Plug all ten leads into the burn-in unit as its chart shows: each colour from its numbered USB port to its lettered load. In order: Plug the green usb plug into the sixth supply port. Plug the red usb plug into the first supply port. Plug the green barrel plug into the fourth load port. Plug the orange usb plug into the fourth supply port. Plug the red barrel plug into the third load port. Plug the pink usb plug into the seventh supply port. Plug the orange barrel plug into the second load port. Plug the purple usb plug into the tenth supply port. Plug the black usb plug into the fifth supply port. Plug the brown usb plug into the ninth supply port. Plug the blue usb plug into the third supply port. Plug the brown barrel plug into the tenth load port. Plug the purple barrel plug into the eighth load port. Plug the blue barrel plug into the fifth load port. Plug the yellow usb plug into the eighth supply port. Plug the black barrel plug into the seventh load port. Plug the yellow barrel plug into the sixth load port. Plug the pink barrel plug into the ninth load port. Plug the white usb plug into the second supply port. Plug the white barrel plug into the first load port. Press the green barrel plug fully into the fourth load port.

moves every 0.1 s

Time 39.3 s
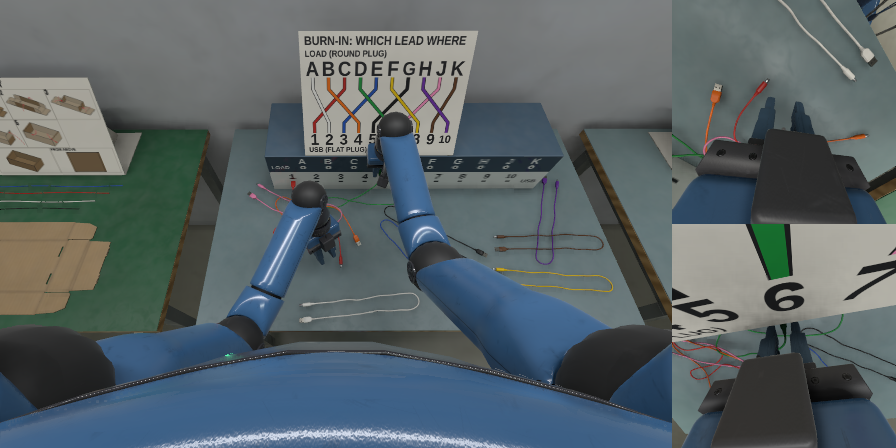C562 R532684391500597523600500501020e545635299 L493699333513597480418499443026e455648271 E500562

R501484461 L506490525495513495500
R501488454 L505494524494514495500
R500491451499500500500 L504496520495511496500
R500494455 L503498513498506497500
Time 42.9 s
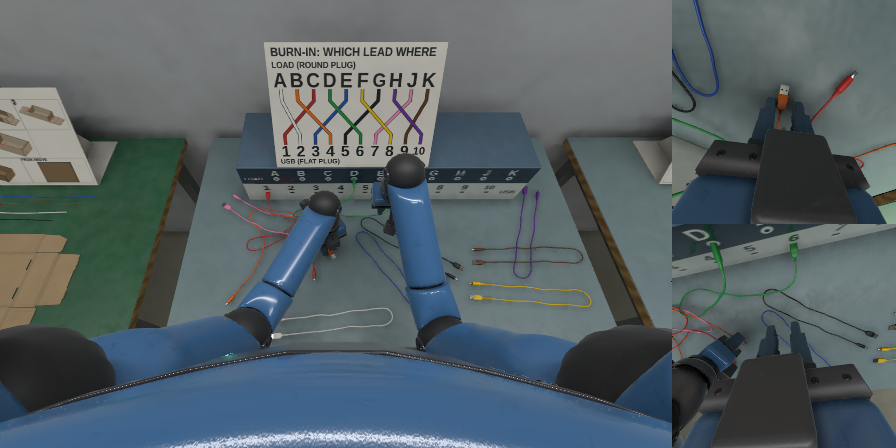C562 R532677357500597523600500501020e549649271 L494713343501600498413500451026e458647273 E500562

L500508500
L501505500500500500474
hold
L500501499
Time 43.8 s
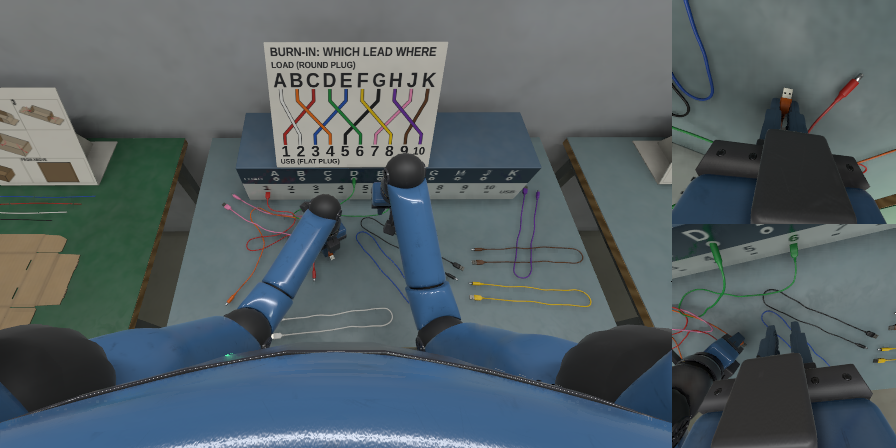C562 R532677357500597523600500501020e548649271 L494715343501600498413500451013e458647273 E500562

R504500492502500500500 L501491496
R509501484503500500500 L503481493500498500500
R513500478505500500500 L505477498502488500500
R515500475507500500500 L505480504503478500500
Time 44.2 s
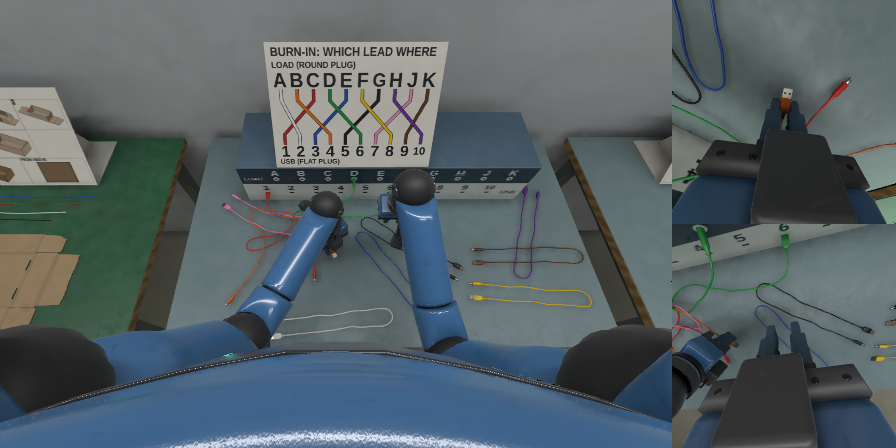C562 R535678350500596527600500501020e551651262 L495709342501600500417501444013e458648270 E500562

R514501475507500500500 L505485508504474500500
R512501478506500500500 L504489510504472499500
R510501483505500500500 L504492512504471499500
R508501487503500500500 L504494513505472498500
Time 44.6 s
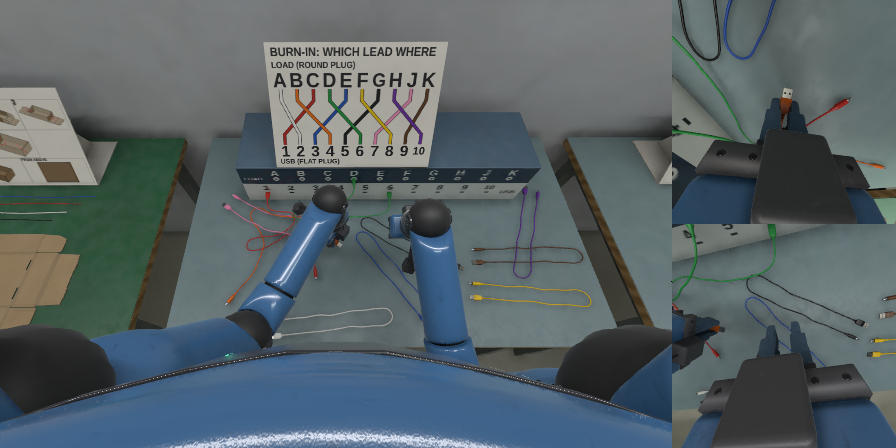C562 R541678340499593537600500501020e554652246 L497703347501600507452507413013e459648272 E500562

R505501493 L504495512505472498500
L503495512505471497500
L503495513505471496500
L503496513504472496500
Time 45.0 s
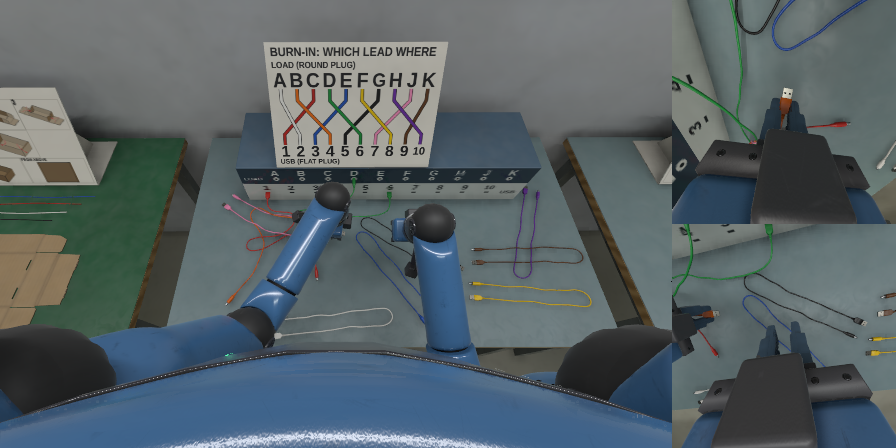C562 R542678339499593537600500501020e554652244 L498702352501599514489514402013e459647273 E500562

L504497513504472496500
L504498512505472495500
R500499499 L503499513505472494500
L502499513505472494500
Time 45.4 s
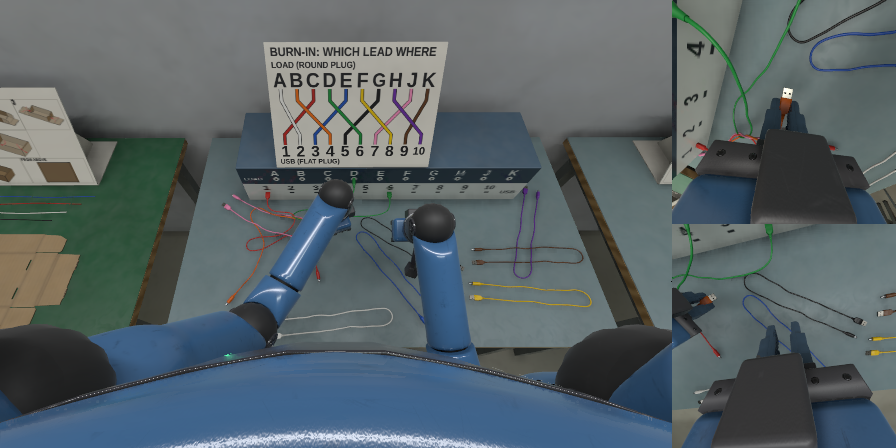C562 R542678339500593537600500501020e554652243 L500701358501597522537520409013e461646275 E500562

L502499513505472493500
L503501513505472493500
L503501513505473493500
L502501513505473492500
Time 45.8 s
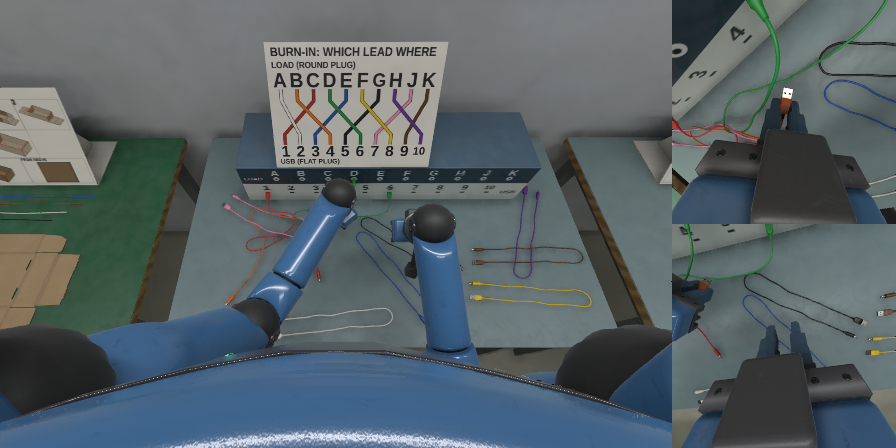C562 R542678339500593537600500501020e554652243 L501701364500596530573520435013e462646277 E500562

R500500500 L502502514505473491500
L502503513505473490500
L502504512505473490500
L501504513504473490500
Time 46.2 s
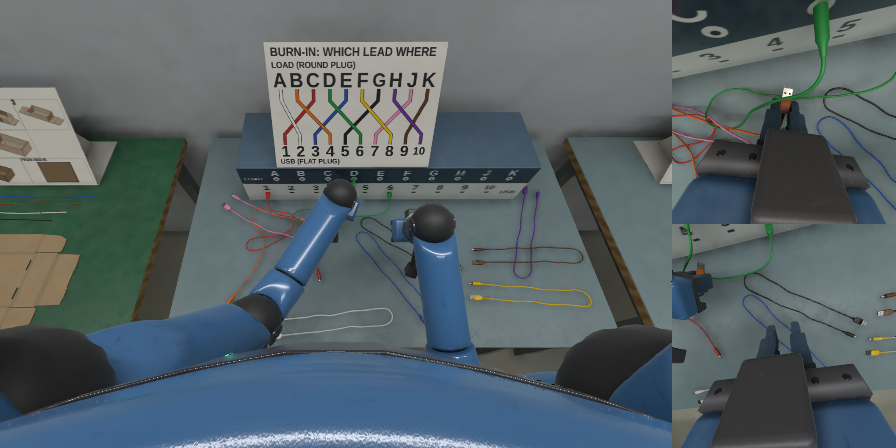C562 R542678339500593537600500501020e554652243 L502703370500593536595511471013e463645278 E500562

L501505515504474489500
L501508516505476490500
L501510515503485494500
L501510514501494497500
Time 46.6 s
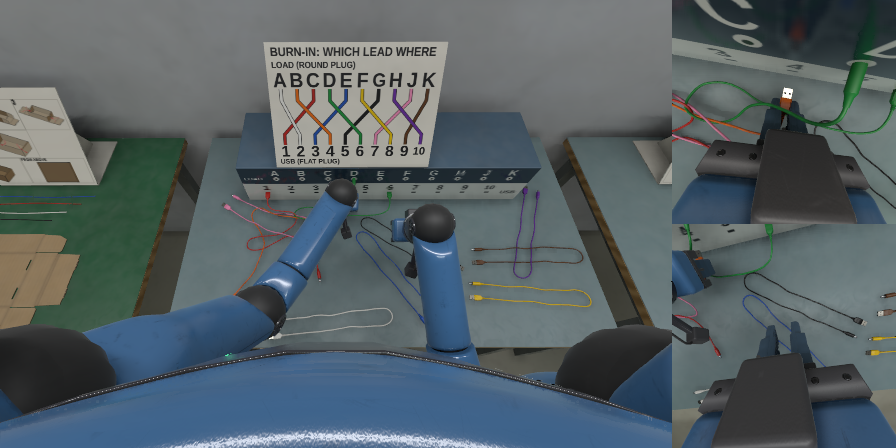C562 R542678339500593537600500501020e554652243 L502706376500591541600501499013e464643282 E500562

L500506509
hold
L500499500
hold
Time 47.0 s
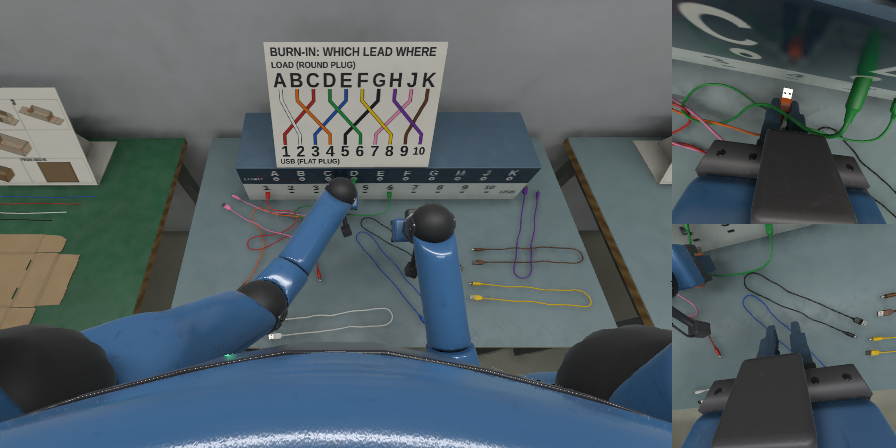C562 R542678339500593537600500501020e554652243 L502708378500591541600500501013e465642284 E500562

hold
hold
L501500500
R501500500 L502500501
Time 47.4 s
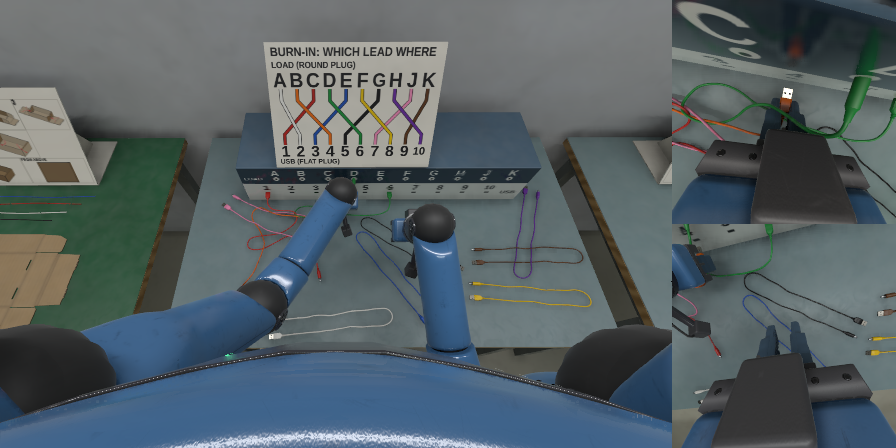C562 R542678339500593537600500501020e554652243 L502708378500591541600500501013e465642284 E500562

hold
R500500500
hold
hold
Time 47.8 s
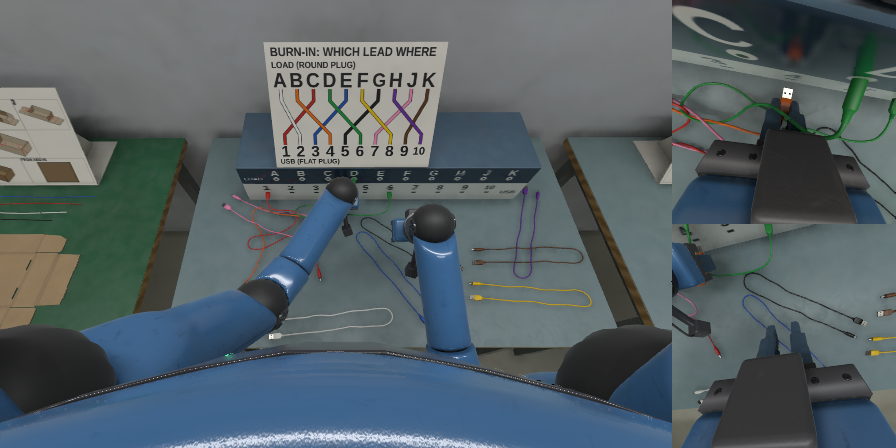C562 R542678339500593537600500501020e554652243 L503708379500591541600500501013e465642285 E500562

hold
L500500501
L500500503499500500500
L500500505
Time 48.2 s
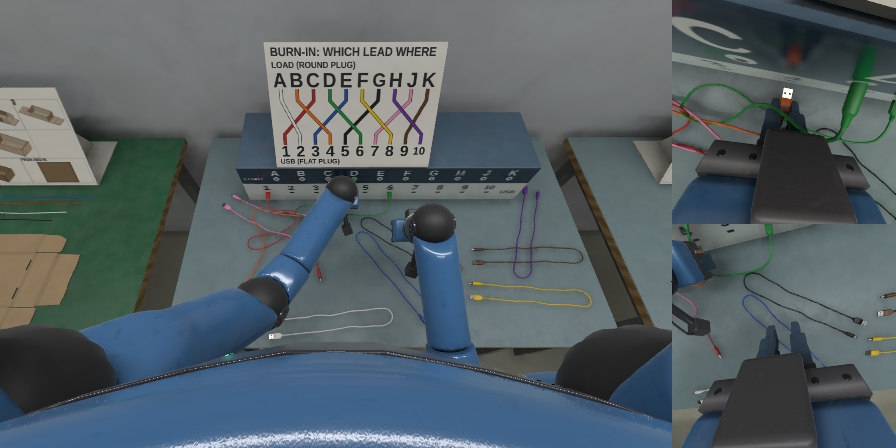C562 R542678339500593537600500501020e554652243 L503708380500591540600500500013e466641286 E500562

L500500506499500501500
L500499506
L500499505499499500500
L500500505
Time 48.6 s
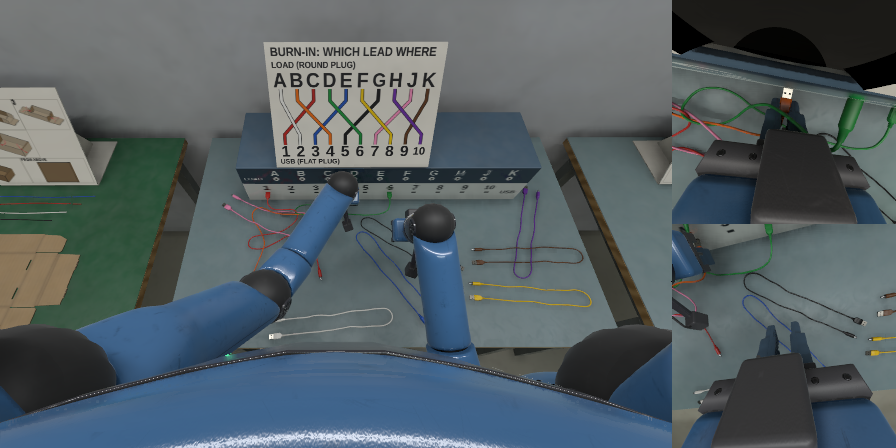C562 R542678339500593537600500501020e554652243 L503708382499592539600500501013e467639289 E500562

L500499505
L500499506
L500499507
L500500501
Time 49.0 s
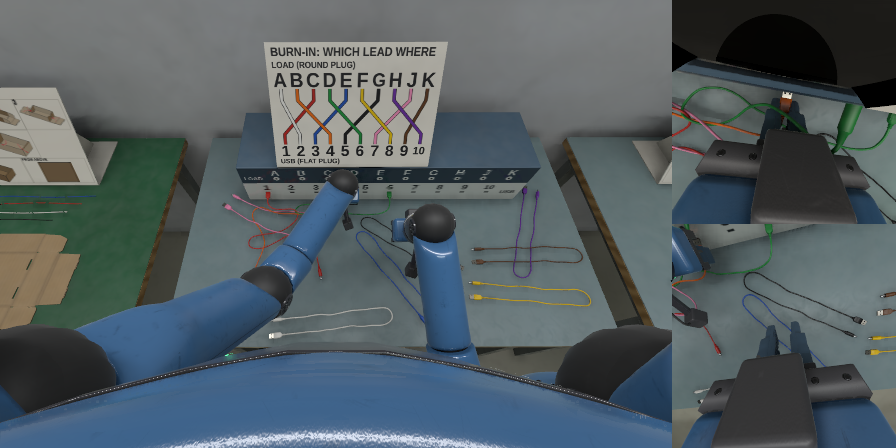C562 R542678340500593537600500501020e554652244 L503708383499592538600500501013e467638291 E500562

hold
L500500501500500500500
hold
hold
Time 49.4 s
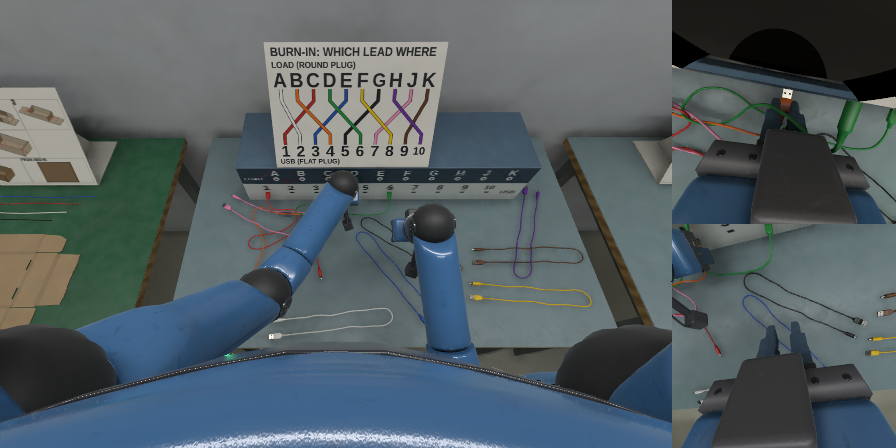C562 R542678339500593537600500501020e554652244 L503708382499592539600500501013e467639289 E500562

hold
L501500500
hold
L500500499
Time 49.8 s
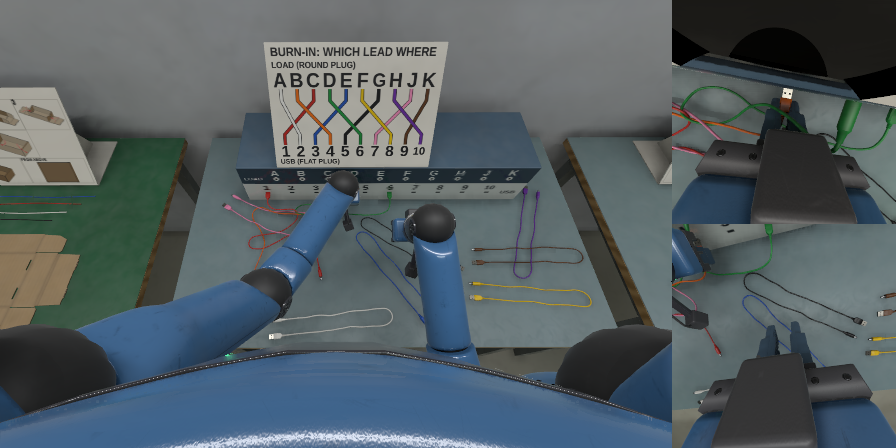C562 R542678339500593537600500501020e554652243 L503708382499592539600500501013e467639289 E500562

hold
hold
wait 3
L499499500
hold
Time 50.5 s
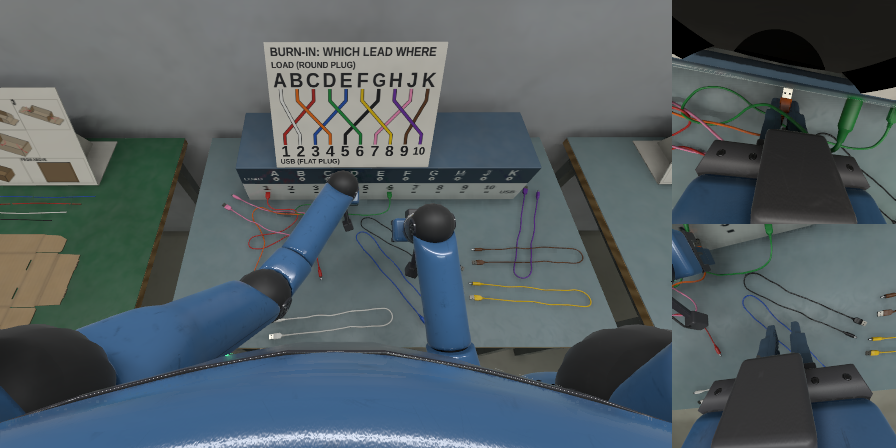C562 R542678339500593537600500501020e554652243 L503708381499592539600500501013e467639289 E500562

hold
hold
hold
L501500501501501500500
L501499502
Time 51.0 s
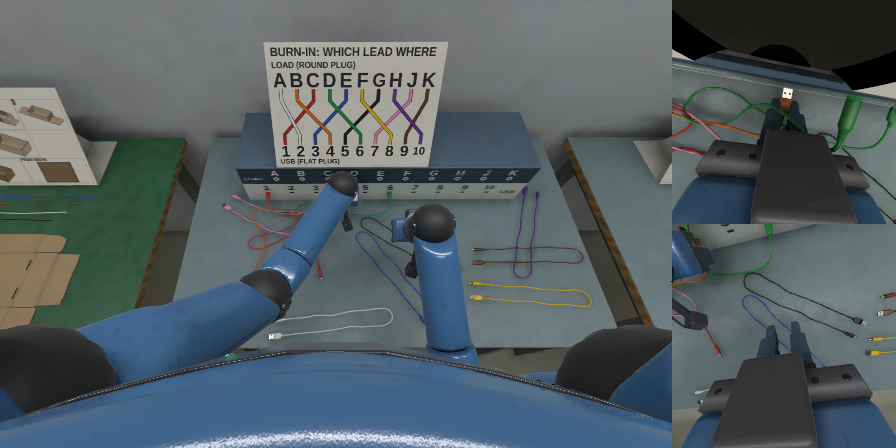C562 R542678339500593537600500501020e554652243 L503708382500592540600500500013e467639289 E500562

L500499503
L500499503
L500500503
L500500504
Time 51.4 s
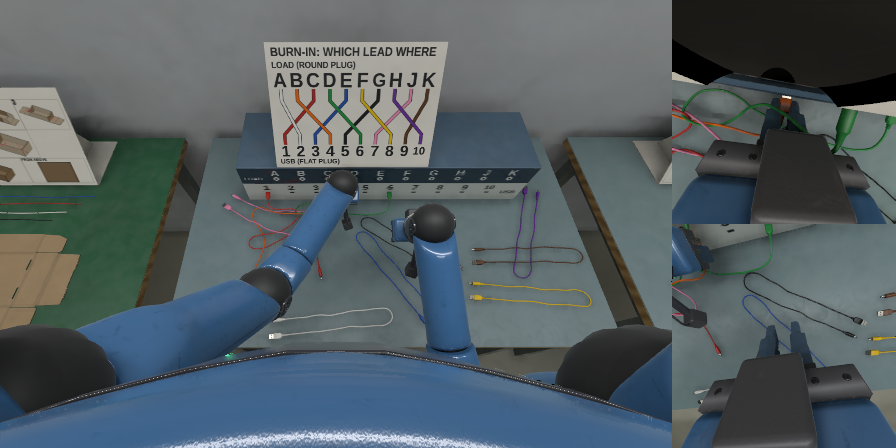C562 R542678339500593537600500501020e554652244 L503708383500592540600500500013e467639290 E500562

L500500504
hold
L500500502
L500500501
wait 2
L500500502
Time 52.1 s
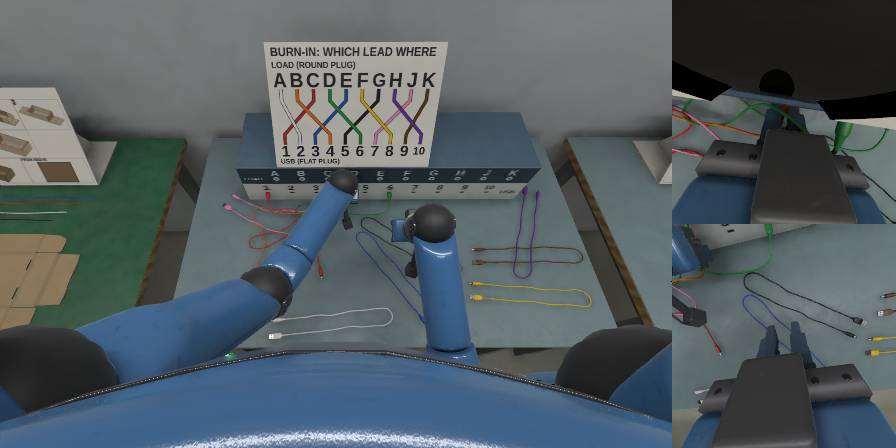C562 R542678339500593537600500501020e554652244 L503707383500592540600500500013e467639290 E500562

L500500503
L500500505
L500500507
L500500508
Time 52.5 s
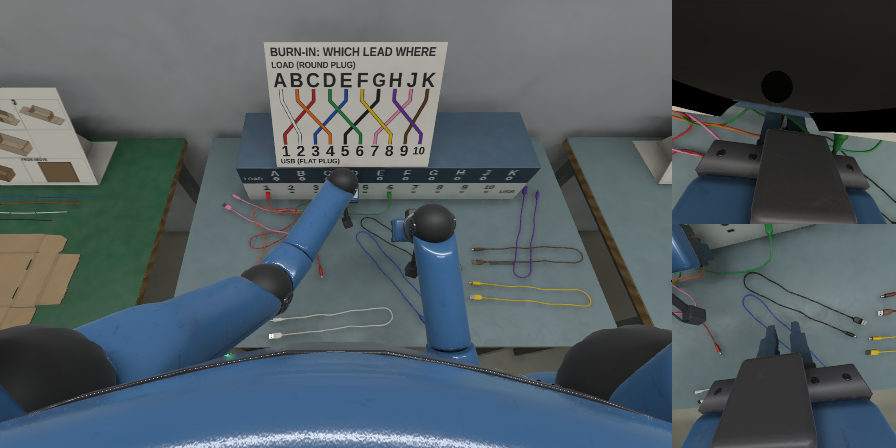C562 R542678339500593537600500501020e554652244 L503707384499592539600501500013e468638291 E500562

L500500510
L500500511
L500500512
L500500511
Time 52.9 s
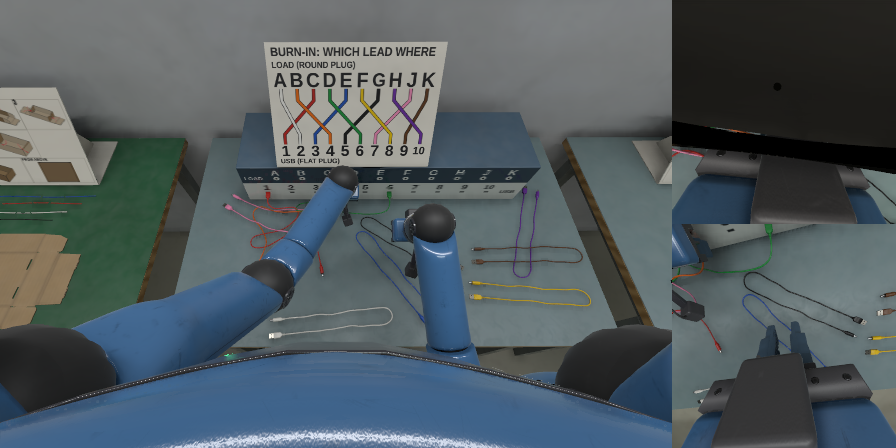C562 R542678340500593537600500501020e554652244 L503707386499592539600501500013e468637294 E500562

hold
L500501509501500499500
L500501507
L500500504
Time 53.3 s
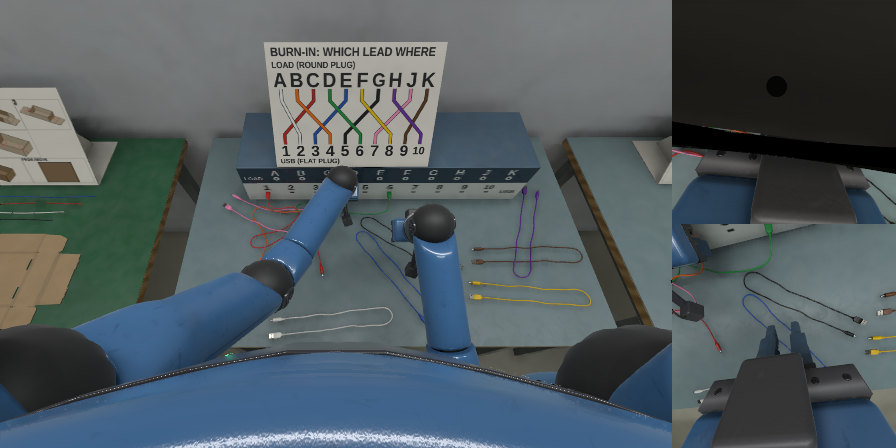C562 R542678340500593537600500501020e554652244 L503707386500592539600500500013e468637293 E500562

L500500502
L500500500
L500500502
L500500504
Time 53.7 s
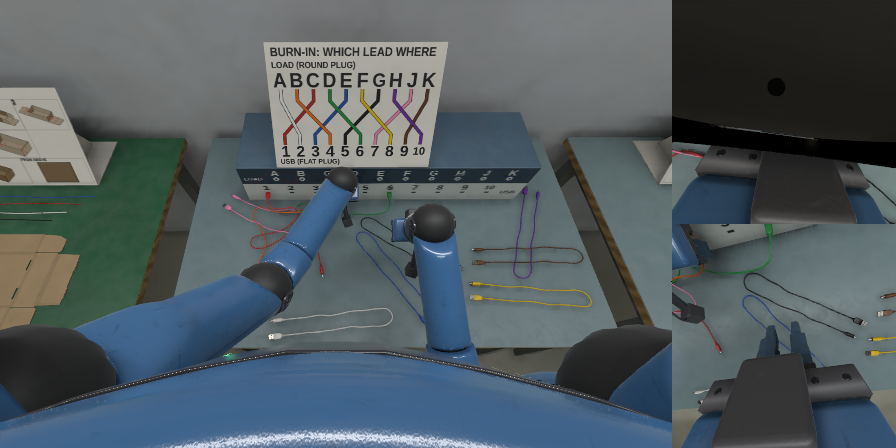C562 R542678339500593537600500501020e554652244 L503707385500592539600500500013e468638292 E500562

L500500505
hold
hold
L500501501500500500500
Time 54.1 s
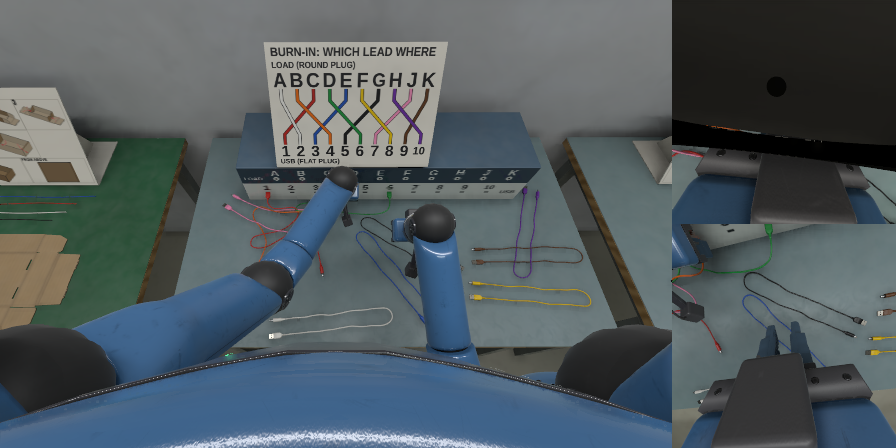C562 R542678339500593537600500501020e554652244 L503707385500592539600500500013e468637292 E500562

hold
hold
hold
hold
L500500500
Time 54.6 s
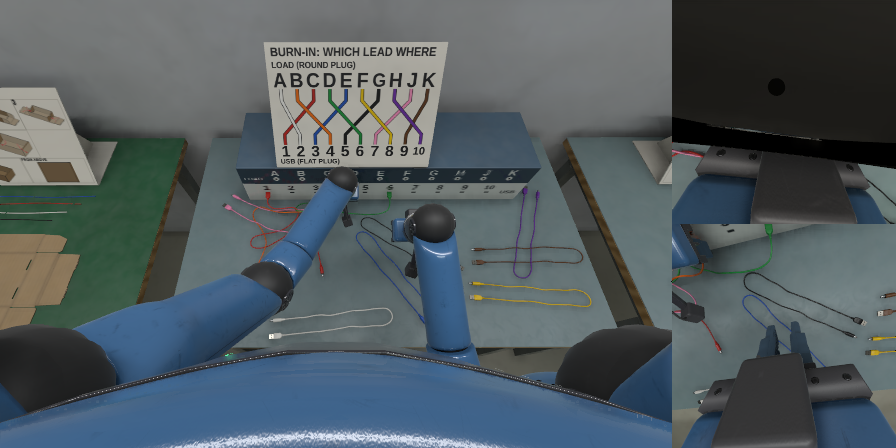C562 R542678339500593537600500501020e554652244 L503707385500592539600500500013e468637292 E500562

hold
hold
hold
hold
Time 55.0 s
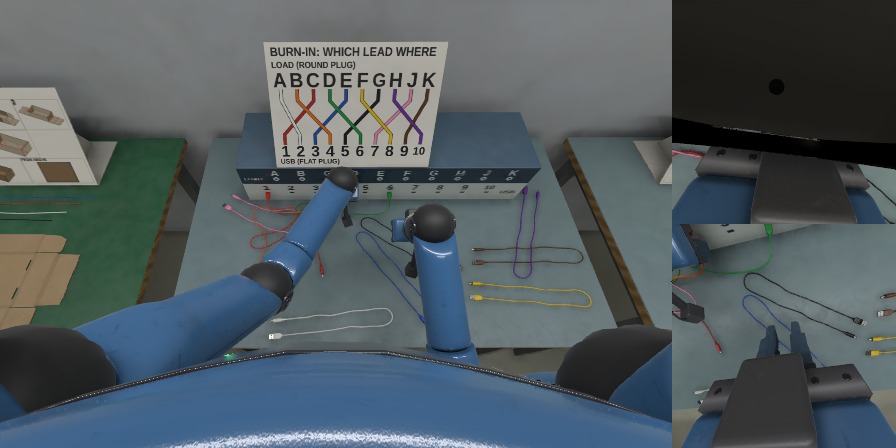C562 R542678339500593537600500501020e554652243 L503707385500592539600500500013e468638292 E500562

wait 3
L500500500500500500514
L500500500500500500513
hold
hold
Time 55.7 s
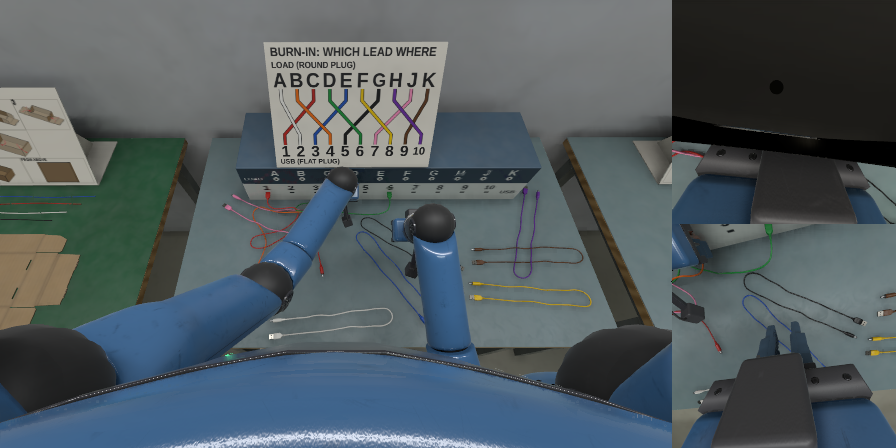C562 R542678339500593537600500501020e554652243 L503707385500592539600500500020e468638291 E500562

hold
L500499500
R498500500500499500500 L500497501
R490502498499493497500 L497489504
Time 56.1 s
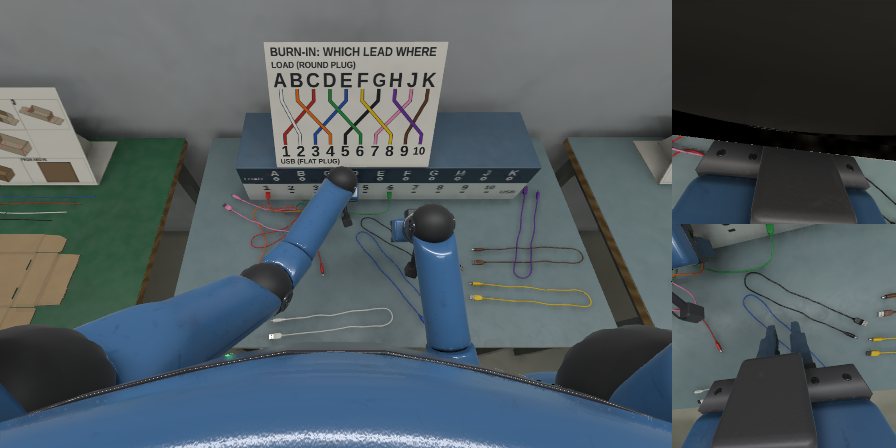C562 R542678339499593537600500502020e554652243 L503707385500592539600500500026e468638291 E500562

R482504497497486494500 L492479506
R480504497496479492500 L481474502
R482504497495474491500 L469471499
R483503497494472491500 L458474492
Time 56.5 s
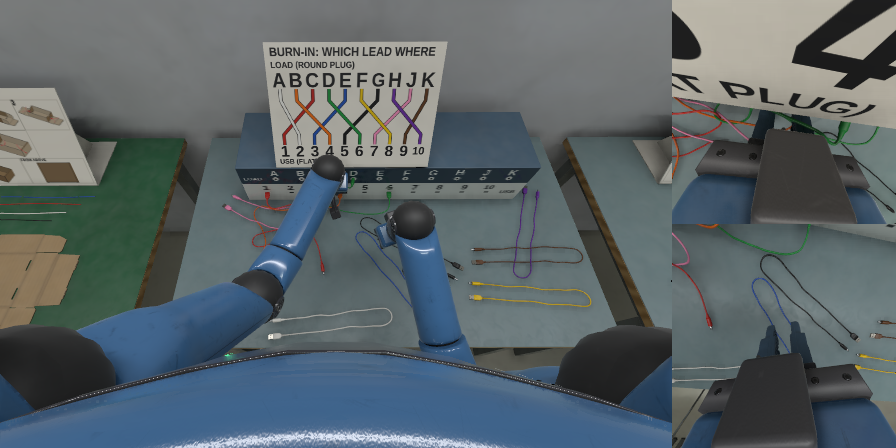C562 R533680338500595531592488537020e553652247 L493696384500592539600500499026e463640288 E500562

R484503497494472491500 L452481486500499500500
R484503497495472491500 L449488482
R484504497495471492500 L447492480499499500500
R484504498494471493500 L447496478
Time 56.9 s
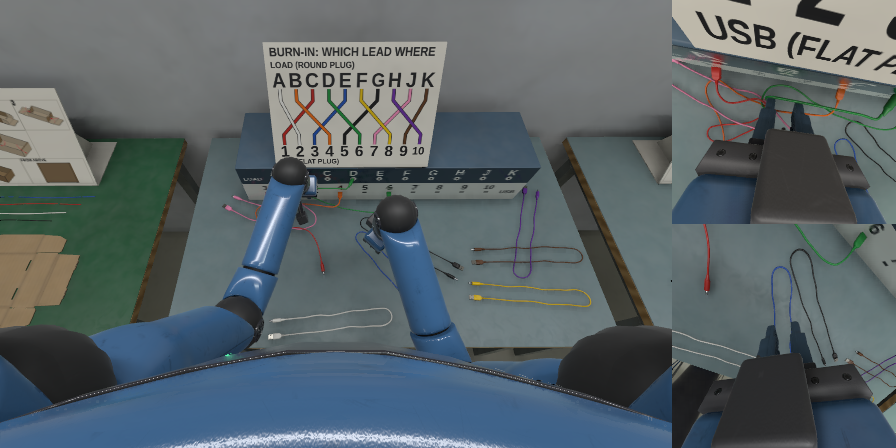C562 R527682337501597524570483569020e552652252 L475691378501592539600499499025e453646278 E500562

R484504498494471493500 L447498477
R484503498494471494500 L447500475499499501500
R484504497494471495500 L451501474
R485504498495471495500 L454502473
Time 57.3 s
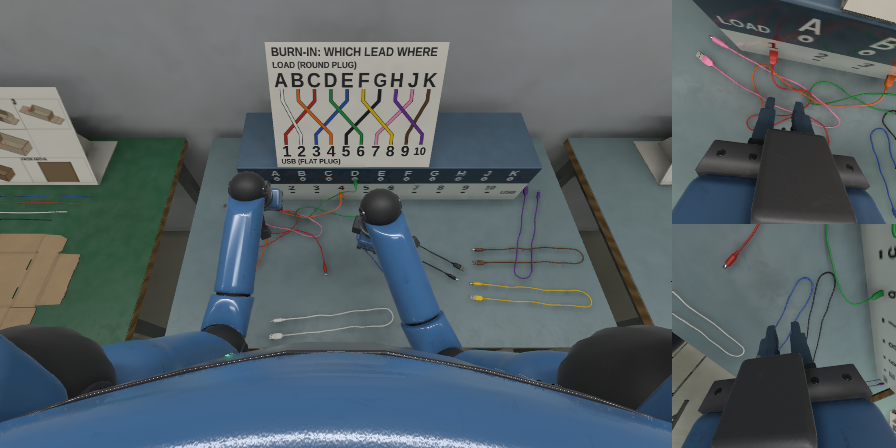C562 R520684335501599514526486596020e550651257 L451691365501592538600499500026e448650266 E500562

R486504497494471496500 L456502471
R486504497494471497500 L459502470499500500500
R486504497495471497500 L463503471
R485504498495470498500 L470503472
